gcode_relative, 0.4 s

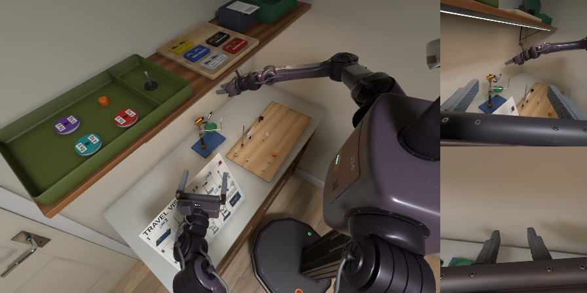R 673 -448 267, 85 -8 -52, -9 -100 1, 43. L 480 111 421, 28 -96 -8, -96 -28 3, 110. Base. Camera 297 355 988, 26 -52 -81, -92 -39 -5

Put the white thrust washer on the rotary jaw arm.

T1 G91 G1 X-52.0 Y-19.8 Z-30.4 A0.6 B8.5 C13.9 S42.8
